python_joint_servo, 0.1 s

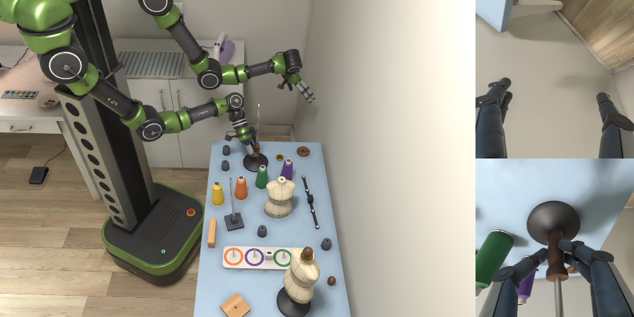R joints -56 24 66 -45 -91 -53, 492 199 853, 36 20 -91, -47 88 1, 15, tips 0 -17 144, 12 14 145, -12 17 146. L joints 32 20 84 -34 -97 -58, 544 576 918, 41 24 -88, -83 51 -24, 126, tips 0 75 145, 12 -74 147, -12 -74 147. Torso joints 683. Base. Camera 911 -794 1977, -31 60 -74, 89 45 0
right.servo_j([-0.973, 0.414, 1.152, -0.790, -1.585, -0.927])
right.gripper.move(0.015)
right.move_thumb(0.000, -0.017, 0.144)
right.move_index(0.012, 0.014, 0.145)
right.move_middle(-0.012, 0.017, 0.146)
left.servo_j([0.552, 0.352, 1.465, -0.585, -1.697, -1.010])
left.gripper.move(0.126)
left.move_thumb(0.000, 0.075, 0.145)
left.move_index(0.012, -0.074, 0.147)
left.move_middle(-0.012, -0.074, 0.147)
torso.move(0.683)
base.move(0.000, 0.000, 0.000)

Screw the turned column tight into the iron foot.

right.servo_j([-0.998, 0.638, 0.783, -0.697, -1.842, -0.442])
right.gripper.move(0.000)
right.move_thumb(0.000, 0.001, 0.137)
right.move_index(0.012, 0.004, 0.141)
right.move_middle(-0.012, 0.003, 0.141)
left.servo_j([0.551, 0.354, 1.461, -0.585, -1.697, -1.009])
